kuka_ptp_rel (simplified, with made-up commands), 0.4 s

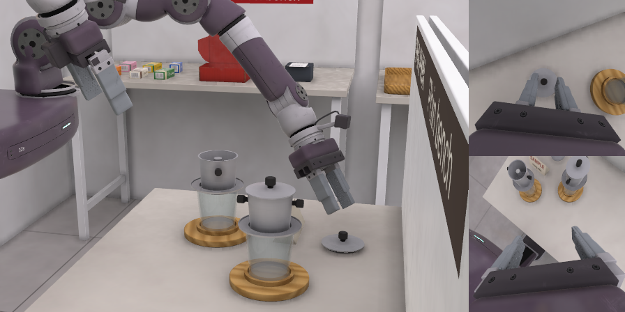R joints 2 -19 13 138 35 38 105, 310 -119 329, 27 34 -90, 73 -69 -5, 94. L joints 3 62 13 68 74 23 75, 664 132 86, 49 -35 -80, -59 -80 -1, 35. Torso joints 791. Base. Camera 684 -1040 521, -18 94 -28, 98 19 0

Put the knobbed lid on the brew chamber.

L: PTP_REL {A1 -0.54, A2 6.65, A3 -1.03, A4 -5.59, A5 0.26, A6 -0.58, A7 0.60}
